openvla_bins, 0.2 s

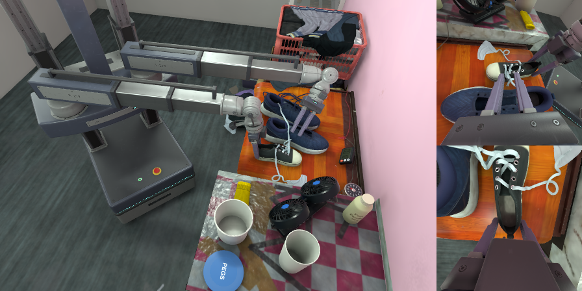R 165 20 1089, 21 63 74, -25 77 -59, 48. L 312 -56 1045, -46 88 14, -89 -46 -7, 22. Camera 912, -1 -61 -80

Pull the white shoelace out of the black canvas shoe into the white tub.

128 128 128 128 128 128 124 120 150 120 135 133 124 70
